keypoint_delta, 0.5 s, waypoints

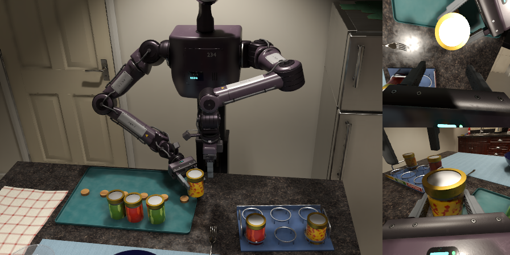R -27 1003 1320, 53 21 -82, -84 0 -54, 63. L 36 922 1307, 1 100 0, 10 0 99, 82. Base. Camera 1101, -2 49 87, 100 4 0

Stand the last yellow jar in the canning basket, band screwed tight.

R497496508510498519544498518 L447495531448499494552500511 B500500500
